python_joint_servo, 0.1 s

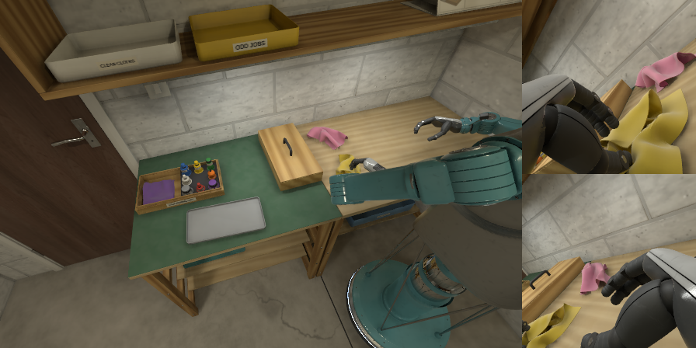R joints 20 48 -34 89 128 -38 -11, 461 -170 937, -16 93 -34, 99 17 0, 50, tips 15 15 124, 21 79 125, 4 79 126. L joints 46 26 -102 106 -29 -108 113, 423 143 851, 53 22 -82, -76 -31 -58, 30, tips 15 -24 124, 21 -69 125, 4 -69 125. Torso joints 363. Base. Camera -122 677 1609, 65 -14 -75, -27 -96 -6
right.servo_j([0.356, 0.832, -0.597, 1.550, 2.227, -0.670, -0.189])
right.gripper.move(0.050)
right.move_thumb(0.015, 0.015, 0.124)
right.move_index(0.021, 0.079, 0.125)
right.move_middle(0.004, 0.079, 0.126)
left.servo_j([0.798, 0.449, -1.788, 1.850, -0.509, -1.892, 1.968])
left.gripper.move(0.030)
left.move_thumb(0.015, -0.024, 0.124)
left.move_index(0.021, -0.069, 0.125)
left.move_middle(0.004, -0.069, 0.125)
torso.move(0.363)
base.move(0.000, 0.000, 0.000)

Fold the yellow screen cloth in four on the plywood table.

right.servo_j([0.356, 0.831, -0.597, 1.549, 2.227, -0.671, -0.189])
right.move_thumb(0.015, 0.014, 0.124)
left.servo_j([0.792, 0.447, -1.785, 1.814, -0.509, -1.860, 1.985])
left.move_thumb(0.015, -0.024, 0.125)
left.move_middle(0.004, -0.070, 0.126)
